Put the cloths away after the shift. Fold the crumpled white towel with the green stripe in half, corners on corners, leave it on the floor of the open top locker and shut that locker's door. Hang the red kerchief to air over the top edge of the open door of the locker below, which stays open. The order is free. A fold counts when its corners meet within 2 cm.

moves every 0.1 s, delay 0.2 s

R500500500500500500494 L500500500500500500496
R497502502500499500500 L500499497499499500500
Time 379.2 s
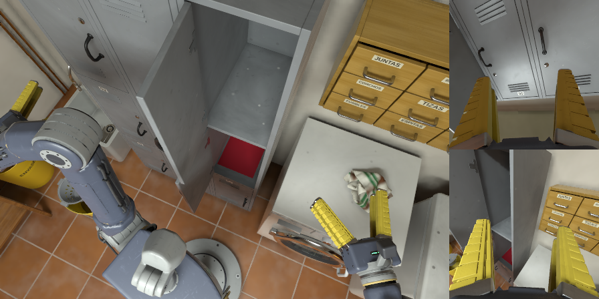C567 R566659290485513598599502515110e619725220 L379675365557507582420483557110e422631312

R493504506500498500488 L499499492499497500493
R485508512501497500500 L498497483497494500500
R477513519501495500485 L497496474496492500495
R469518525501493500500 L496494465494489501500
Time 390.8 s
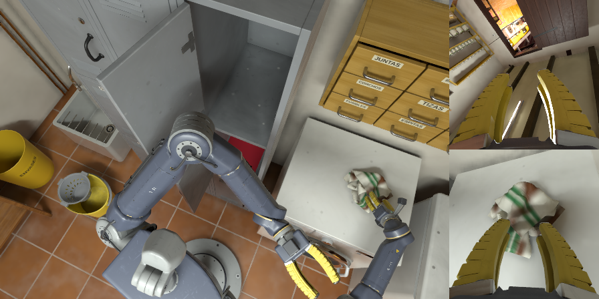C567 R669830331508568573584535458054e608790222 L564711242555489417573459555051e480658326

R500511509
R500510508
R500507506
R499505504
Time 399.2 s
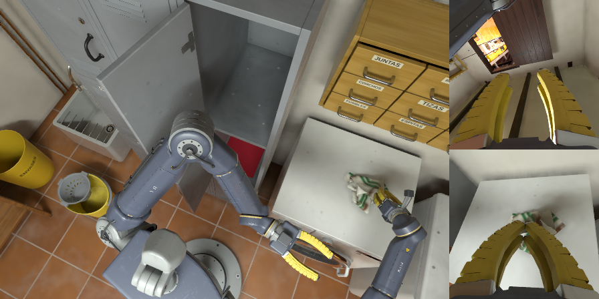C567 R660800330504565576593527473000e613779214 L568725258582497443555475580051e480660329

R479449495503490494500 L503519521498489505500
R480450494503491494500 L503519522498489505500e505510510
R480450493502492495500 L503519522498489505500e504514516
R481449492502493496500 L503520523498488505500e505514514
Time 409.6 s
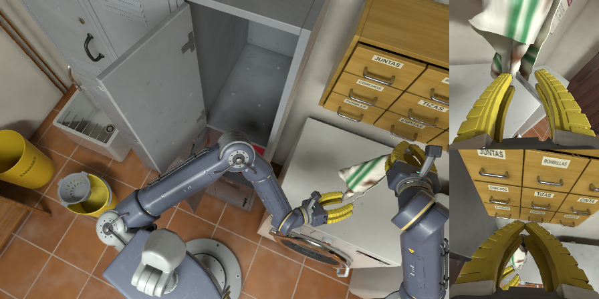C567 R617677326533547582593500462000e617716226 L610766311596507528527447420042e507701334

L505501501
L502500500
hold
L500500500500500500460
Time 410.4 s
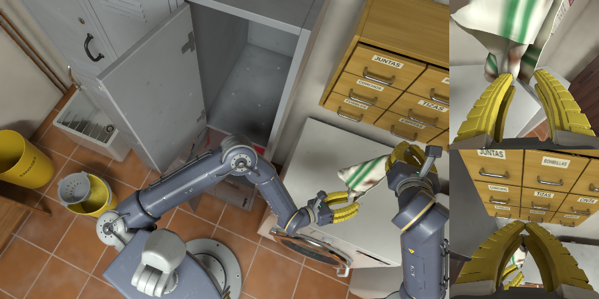C567 R617677325533547582593500462000e617716226 L614767312596507528528447420028e508702333

hold
hold
hold
hold
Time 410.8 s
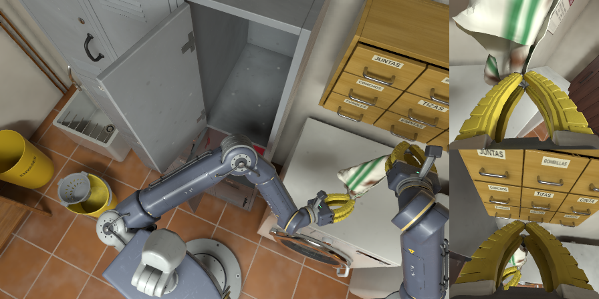C567 R617677325533547582593500462000e617716226 L614767312596507528528447420000e508702333

hold
hold
hold
hold
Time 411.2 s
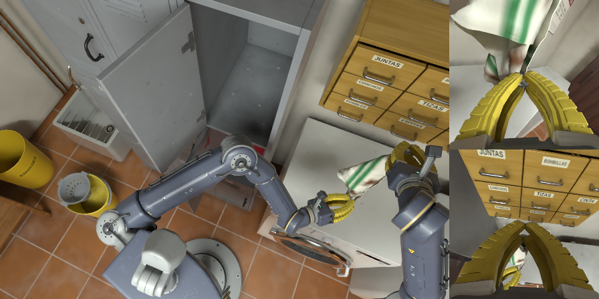C567 R617677325533547582593500462000e617716226 L614767312596507528528447420000e508702333

hold
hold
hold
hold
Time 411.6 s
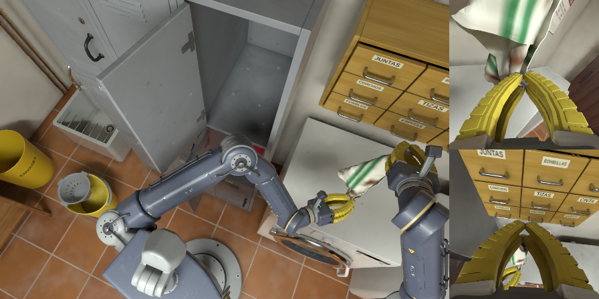C567 R617677325533547582593500462000e617716226 L614767312596507528528447420000e508702333

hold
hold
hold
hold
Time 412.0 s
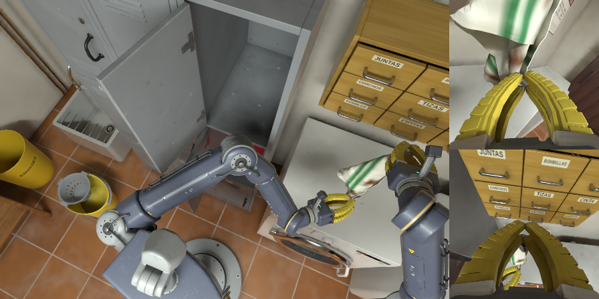C567 R617677325533547582593500462000e617716226 L614767312596507528528447420000e508702333

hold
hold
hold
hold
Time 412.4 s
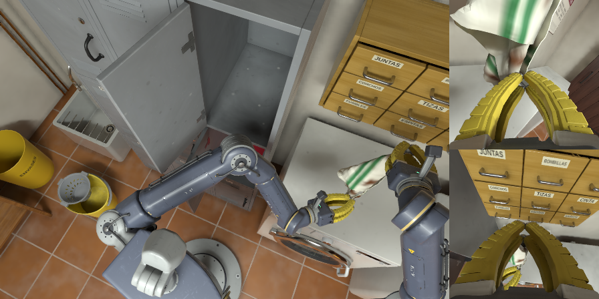C567 R617677325533547582593500462000e617716226 L614767312596507528528447420000e508702333

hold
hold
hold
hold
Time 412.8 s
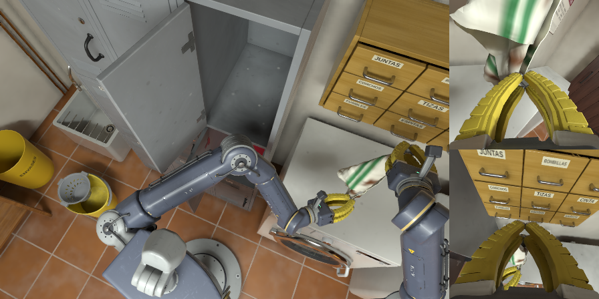C567 R617677325533547582593500462000e617716226 L614767312596507528528447420000e508702333

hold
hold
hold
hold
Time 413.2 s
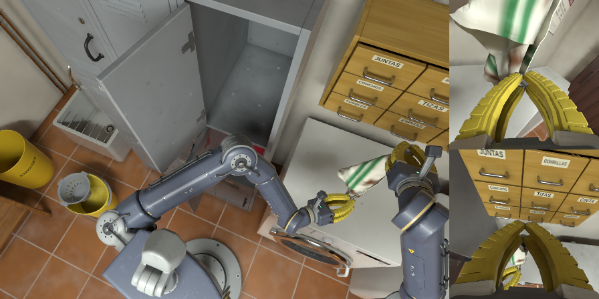C567 R617677325533547582593500462000e617716226 L614767312596507528528447420000e508702333

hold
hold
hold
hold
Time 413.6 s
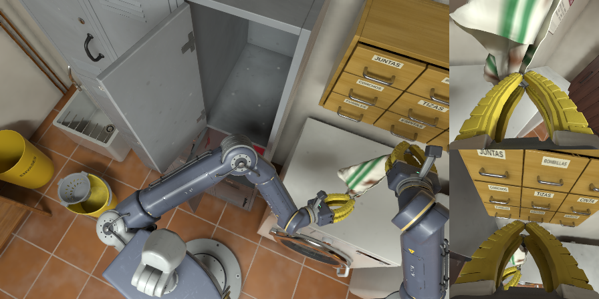C567 R617677325533547582593500462000e617716226 L614767312596507528528447420000e508702333

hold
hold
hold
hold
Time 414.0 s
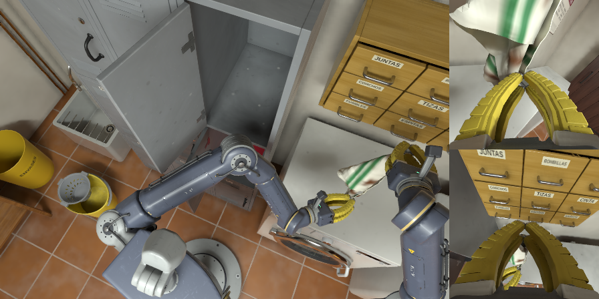C567 R617677325533547582593500462000e617716226 L614767312596507528528447420000e508702333

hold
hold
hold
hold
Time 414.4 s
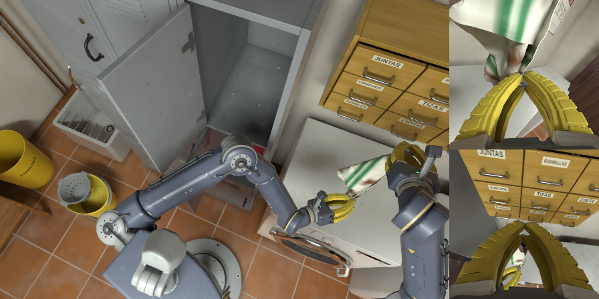C567 R617677325533547582593500462000e617716226 L614767312596507528528447420000e508702333

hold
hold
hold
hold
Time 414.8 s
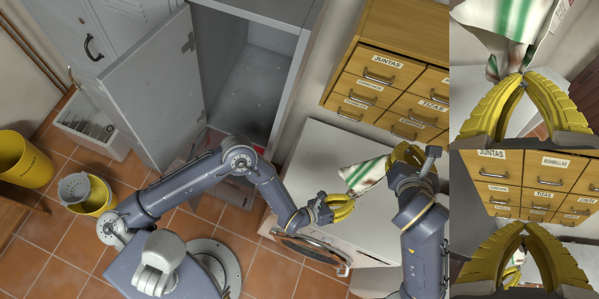C567 R617677325533547582593500462000e617716226 L614767312596507528528447420000e508702333

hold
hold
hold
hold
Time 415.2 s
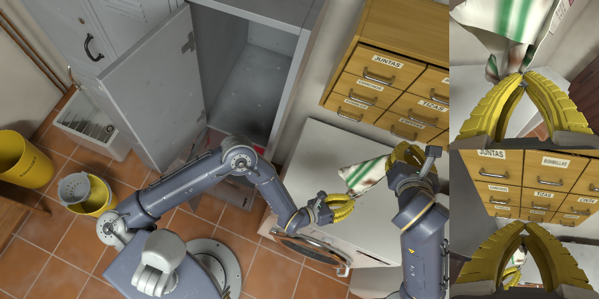C567 R617677325533547582593500462000e617716226 L614767312596507528528447420000e508702333

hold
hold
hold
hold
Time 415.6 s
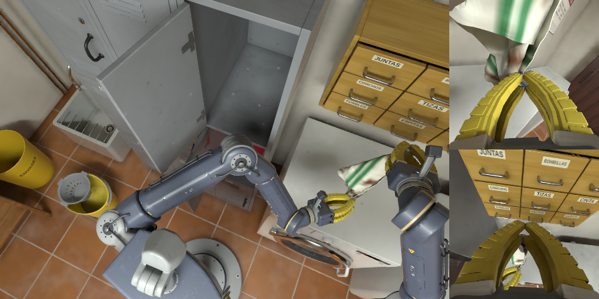C567 R617677325533547582593500462000e617716226 L614767312596507528528447420000e508702333

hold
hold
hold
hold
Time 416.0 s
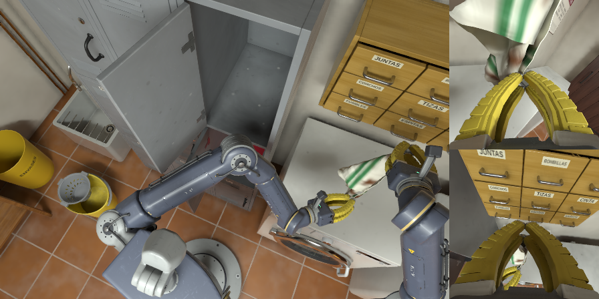C567 R617677325533547582593500462000e617716226 L614767312596507528528447420000e508702333

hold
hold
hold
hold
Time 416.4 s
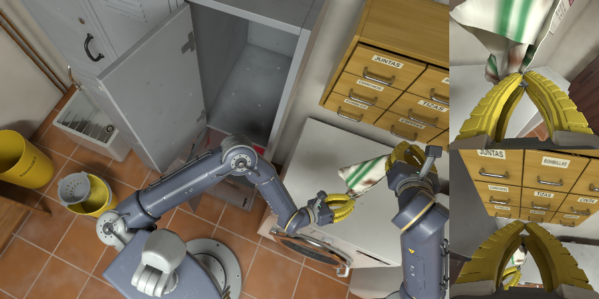C567 R617677325533547582593500462000e617716226 L614767312596507528528447420000e508702333

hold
L500500500500500500540
L500500500500500500540
L500500500500500500540
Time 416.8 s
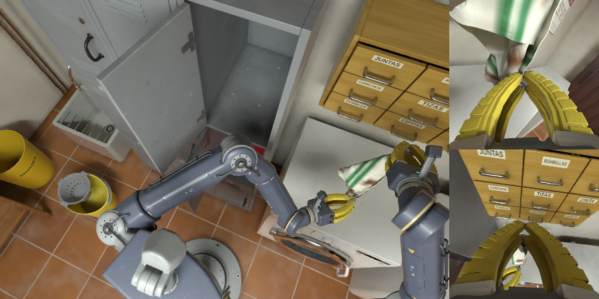C567 R617677325533547582593500462000e617716226 L614767312596507528528447420000e508702333

L500500500500500500540
hold
hold
hold
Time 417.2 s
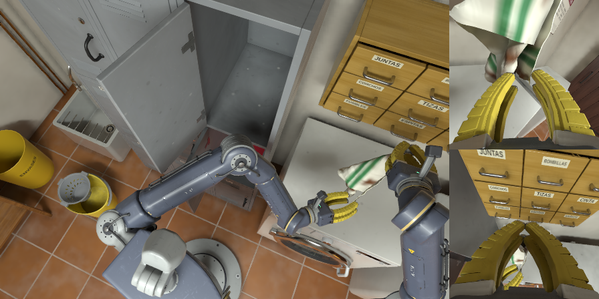C567 R617677325533547582593500462000e617716226 L614767312596507528528447420042e508702333

hold
L501500501
L504500502
L507500503
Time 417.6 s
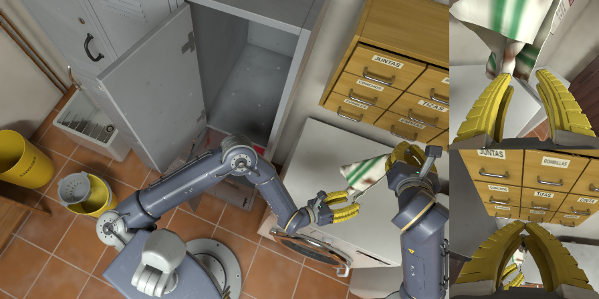C567 R617677325533547582593500462000e617716226 L614767312596507528528447420046e508702333

L508499503e501506502
L507499503e500508505
L504500502e500505504
Le500502501
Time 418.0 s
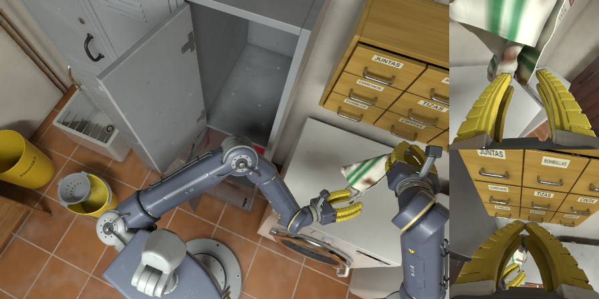C567 R617677325533547582593500462000e617716226 L617766313596507529528447420046e509704334

hold
hold
hold
hold
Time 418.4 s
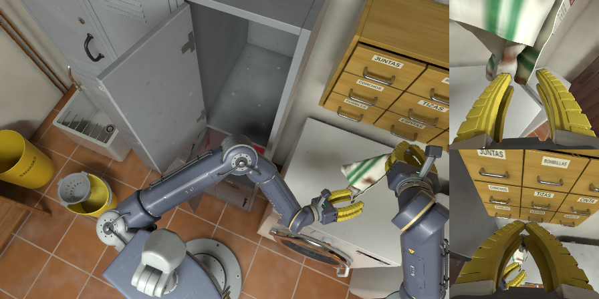C567 R617677325533547582593500462000e617716226 L617766313596507528528447420046e509705334

hold
hold
hold
hold
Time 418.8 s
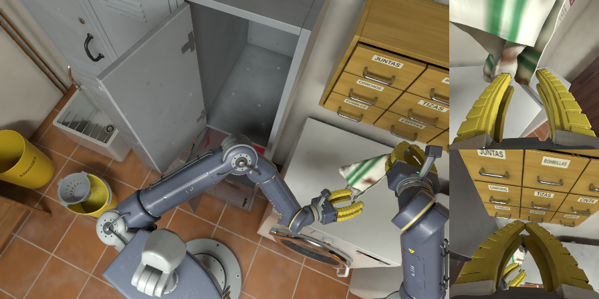C567 R617677325533547582593500462000e617716226 L617766313596507528528447420046e509705334

hold
hold
L504497496495499499492
L509495493492499498489
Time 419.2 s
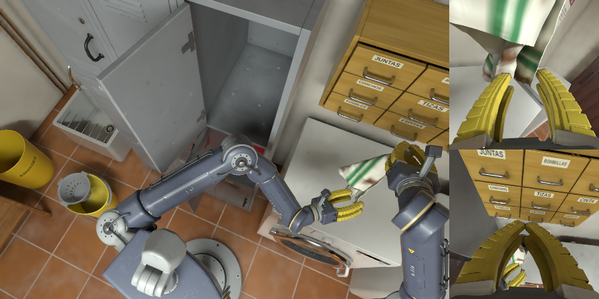C567 R617677325533547582593500462000e617716226 L617766313596507528528447420046e509705334

L511497495494499498500
L510500500
hold
L502500501
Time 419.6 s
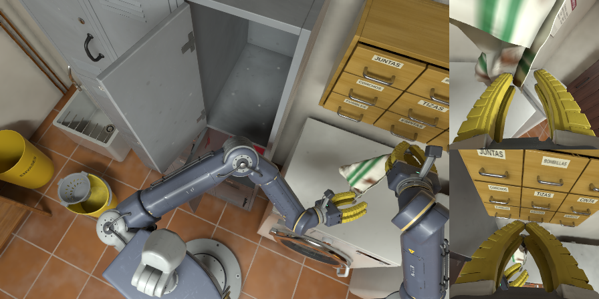C567 R617677325533547582593500462000e617716226 L621765311595507529528440425037e510707333

hold
L500500500500501500463
hold
hold
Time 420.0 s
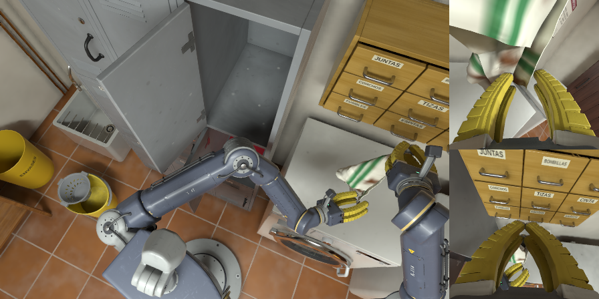C567 R617677325533547582593500462000e617716226 L622765312596507529527440424037e510707333

hold
hold
hold
hold
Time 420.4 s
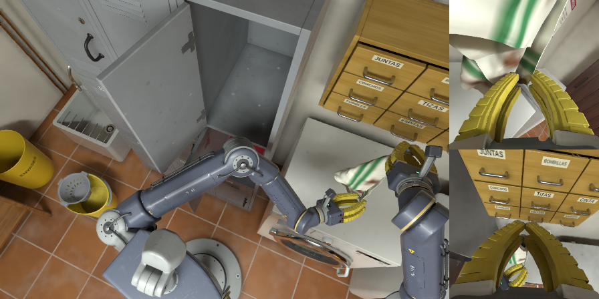C567 R617677325533547582593500462000e617716226 L621765312596507528527440424002e510707333

hold
hold
hold
hold
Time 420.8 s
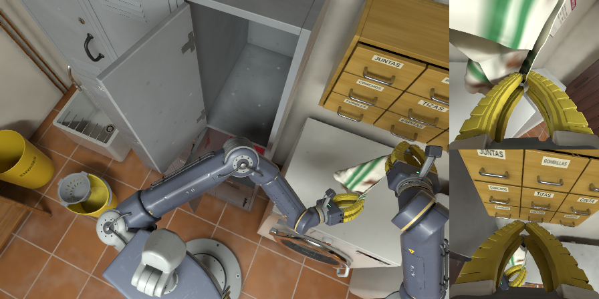C567 R617677325533547582593500462000e617716226 L621765312596507528527440424000e510707333

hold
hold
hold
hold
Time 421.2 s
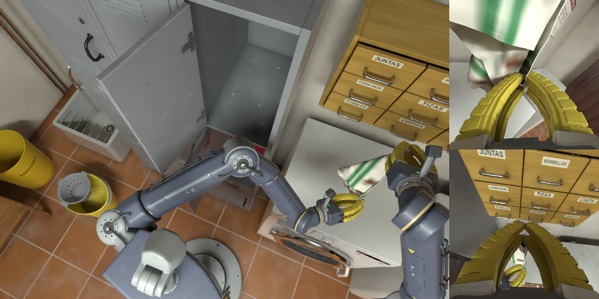C567 R617677325533547582593500462000e617716226 L621765312596507528527440424000e510707333

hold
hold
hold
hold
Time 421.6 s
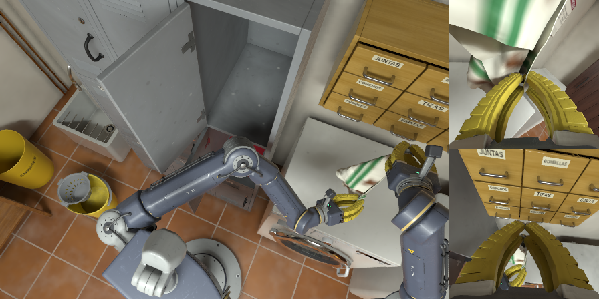C567 R617677325533547582593500462000e617716226 L621765312596507528527440424000e510707333

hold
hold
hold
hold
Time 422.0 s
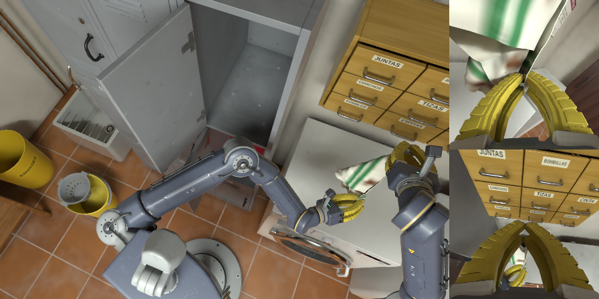C567 R617677325533547582593500462000e617716226 L621765312596507528527440424000e510707333

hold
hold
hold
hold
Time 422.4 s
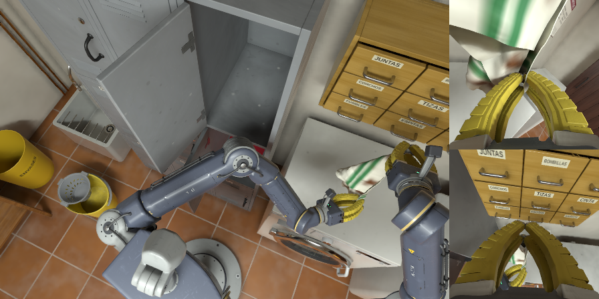C567 R617677325533547582593500462000e617716226 L621765312596507528527440424000e510707333

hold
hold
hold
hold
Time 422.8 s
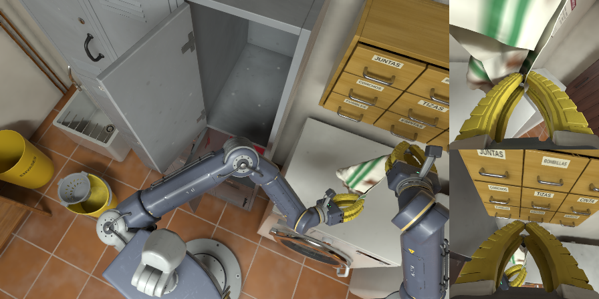C567 R617677325533547582593500462000e617716226 L621765312596507528527440424000e510707333

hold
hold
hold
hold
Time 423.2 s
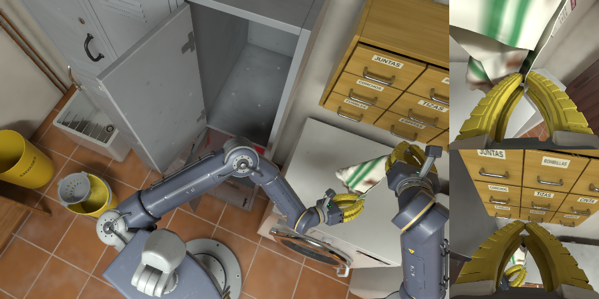C567 R617677325533547582593500462000e617716226 L621765312596507528527440424000e510707333

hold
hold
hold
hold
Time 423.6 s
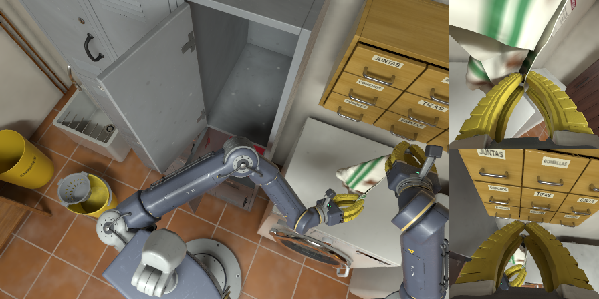C567 R617677325533547582593500462000e617716226 L621765312596507528527440424000e510707333

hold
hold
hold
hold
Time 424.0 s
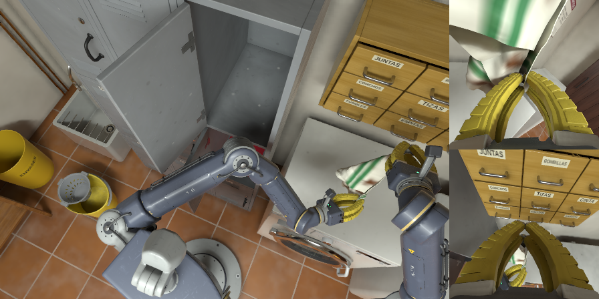C567 R617677325533547582593500462000e617716226 L621765312596507528527440424000e510707333

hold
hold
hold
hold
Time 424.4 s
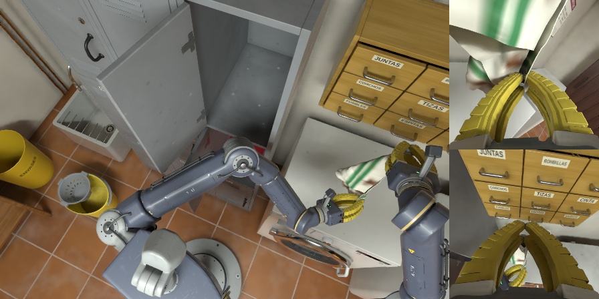C567 R617677325533547582593500462000e617716226 L621765312596507528527440424000e510707333

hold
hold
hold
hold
